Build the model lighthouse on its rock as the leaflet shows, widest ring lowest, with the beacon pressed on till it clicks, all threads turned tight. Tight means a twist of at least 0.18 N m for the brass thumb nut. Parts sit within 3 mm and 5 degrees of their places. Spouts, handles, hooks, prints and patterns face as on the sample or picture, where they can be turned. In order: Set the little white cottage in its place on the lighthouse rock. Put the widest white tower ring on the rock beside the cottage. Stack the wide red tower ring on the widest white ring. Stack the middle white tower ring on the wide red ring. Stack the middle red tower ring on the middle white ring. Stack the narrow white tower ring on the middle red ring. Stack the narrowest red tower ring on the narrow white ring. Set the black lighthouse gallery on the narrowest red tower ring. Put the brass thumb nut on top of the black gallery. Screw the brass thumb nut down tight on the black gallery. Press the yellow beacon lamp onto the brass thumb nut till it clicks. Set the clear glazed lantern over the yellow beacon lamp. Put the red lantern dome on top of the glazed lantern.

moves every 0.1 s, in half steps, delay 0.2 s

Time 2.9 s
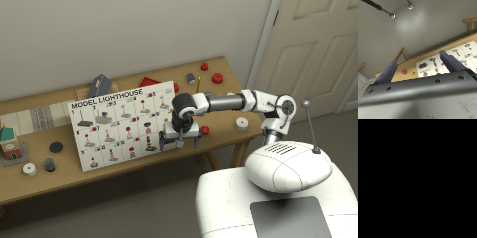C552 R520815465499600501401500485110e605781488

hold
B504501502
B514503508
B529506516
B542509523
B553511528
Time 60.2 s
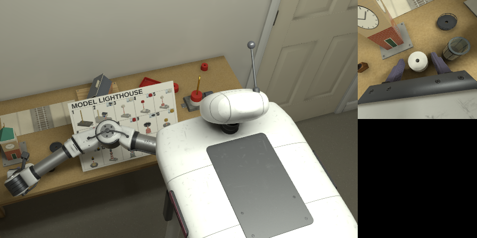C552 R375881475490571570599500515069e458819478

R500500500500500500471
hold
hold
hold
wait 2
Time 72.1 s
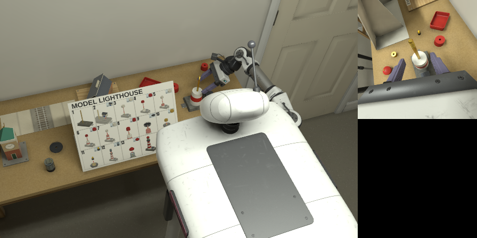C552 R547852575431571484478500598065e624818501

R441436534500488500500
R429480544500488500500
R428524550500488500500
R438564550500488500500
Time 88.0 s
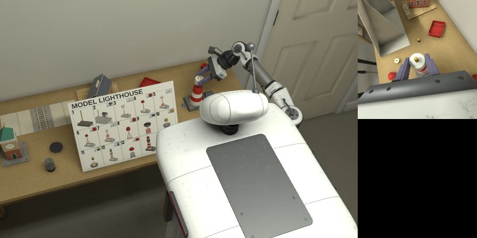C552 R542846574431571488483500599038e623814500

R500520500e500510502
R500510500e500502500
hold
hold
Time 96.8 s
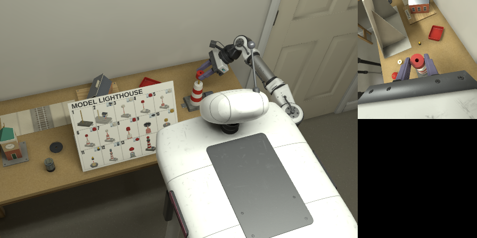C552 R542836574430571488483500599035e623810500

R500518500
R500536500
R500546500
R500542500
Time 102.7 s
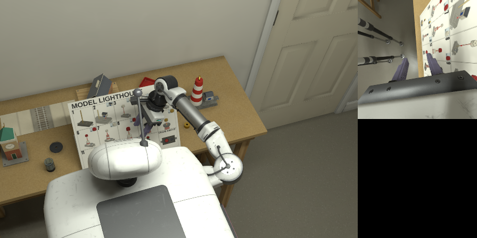C552 R481831492462590480453500589048e557794431

B490544501
B490542501
B490541500
B491539500
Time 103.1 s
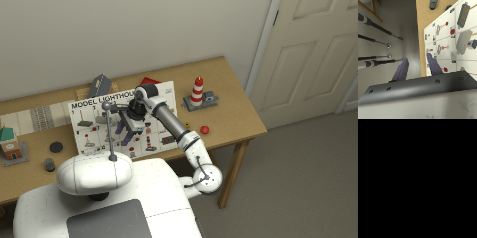C552 R465831482462590480453500589048e540794420

B491537500
B492535500
B492533500
B493531500
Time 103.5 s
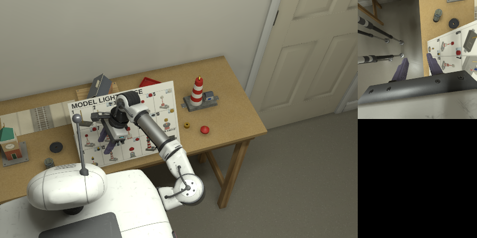C552 R451830472462590480453500588048e526794411

B494528500
B495525500
B495522500
B495520500
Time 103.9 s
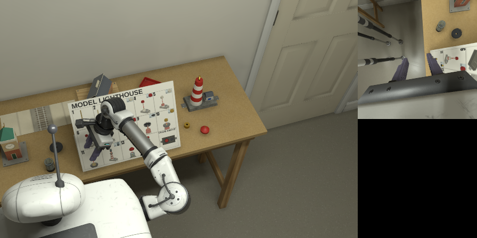C552 R438830464462590480453500588048e512794403

B496517500
B497513501
B498510500
B498507500
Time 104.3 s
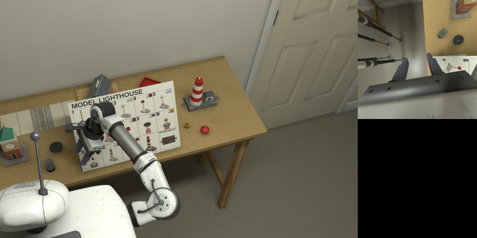C552 R432830460462590480453500588048e507794399

hold
hold
hold
R495494523503496495500
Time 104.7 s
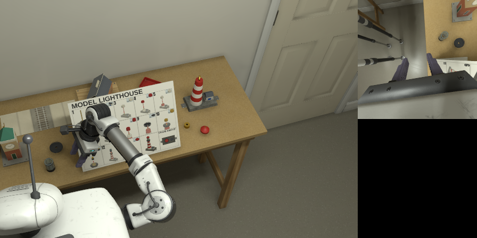C552 R429830458462590480453500588048e505794397

R487486548507490487524
R470494571511486480500
R453510584515484477500e447478599
R441524583518482475500e442496606
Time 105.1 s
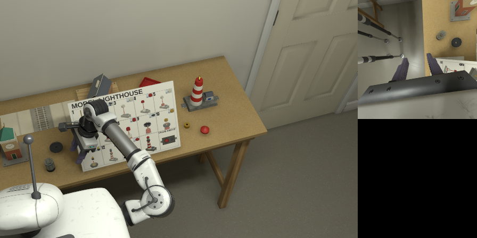C552 R428829463466592481451500587048e502791403

R434538578518480475500e437500601
R436556568520480476500
R440570560520482476500
R447580554521482478500e448522568
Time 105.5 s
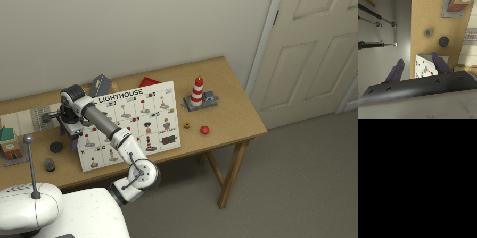C552 R417833480485598488440500580072e491789423

R453586553521482478500e455542566
R460592553520482482500
R462594551518484483500
R467594546512490490500
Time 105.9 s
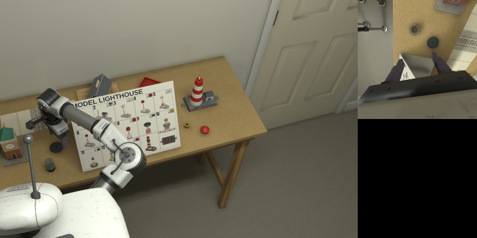C552 R406849491502600501430500571072e479793438

R471590541
R481574531
R488554518
R494528507
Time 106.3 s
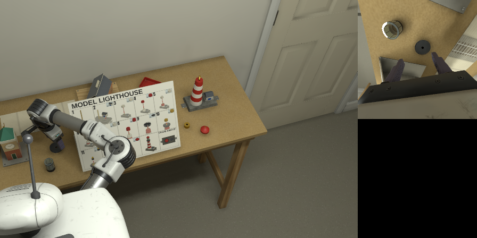C552 R398868501509599510425500566072e470801448

hold
hold
R502500500
hold
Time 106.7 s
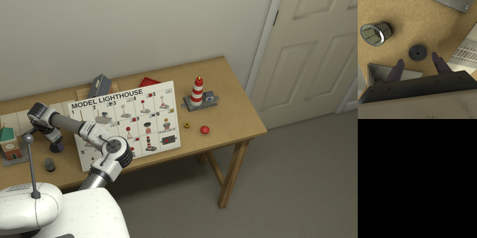C552 R397875504509599510425500566072e468804450

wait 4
R498500500
hold
hold
R500500502
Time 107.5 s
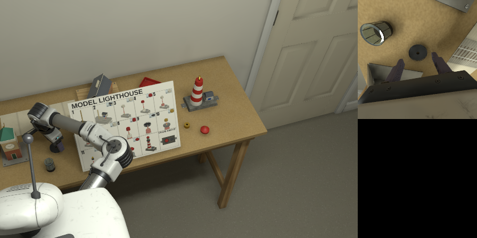C552 R397875504509599510425500566072e468804450

hold
R500502500
R503516505
R504532509
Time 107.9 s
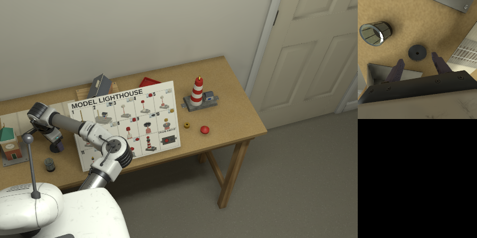C552 R397875504509599510425500566072e468804450

R503538507
R502534502
R500520500
hold
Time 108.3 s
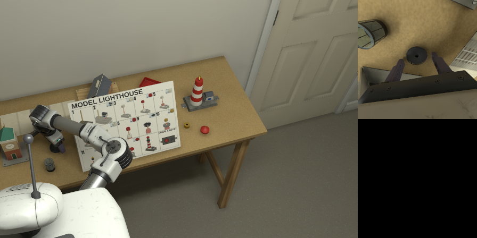C552 R397881505509599510425500566072e468807451

hold
R500500500
R500500500500500500475
hold
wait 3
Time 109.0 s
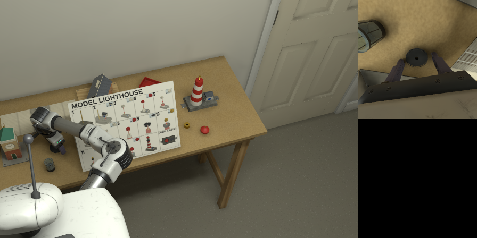C552 R397883505509599510425500566072e468809451

hold
hold
R500500500500500500492
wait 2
R506474491500506500500
R513446480500510500500
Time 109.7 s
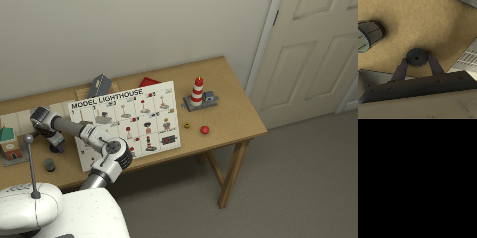C552 R397883505509599510425500566052e468809451

R525424462500516500500
R536418447500520500500
R547418435500522500500
R552420432498520500500
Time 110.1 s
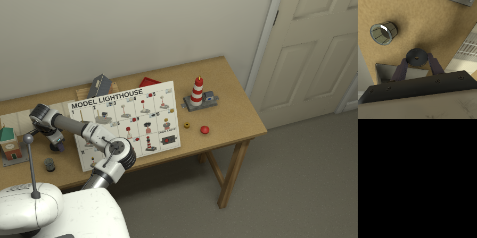C552 R401872500510599510431499572052e471803448

R558422433498520500500
R559424435498522500500e552466432
R563426436498522500500e555498436
R564430440498522498500e551500436
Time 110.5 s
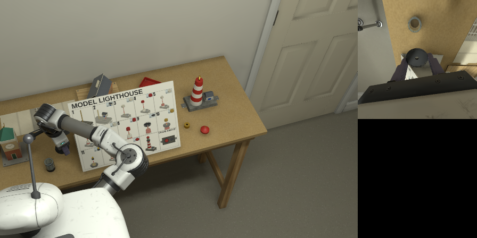C552 R412855486511599509442499582052e482792435

R556438449498518498500e538488441
R544450460498514500500
R523470479
R508490493500504500500
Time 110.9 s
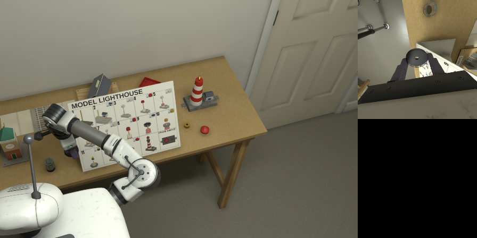C552 R424841474512599507454500589052e492790422

hold
hold
hold
B500499500
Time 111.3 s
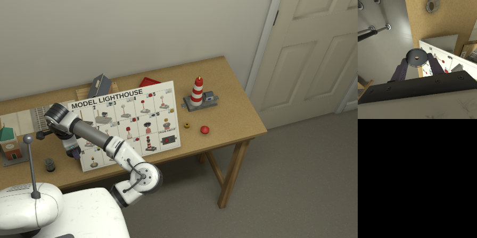C552 R426839473512599506457500590052e494788418

B500496500
B501492500
R502500500 B501488500
B501485500
B502482500
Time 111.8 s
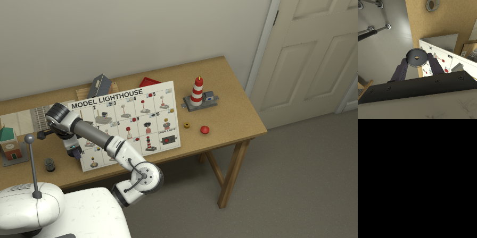C552 R427838473512599506457500590052e495788419

B502479500
B502476501
B502473501
B503470500
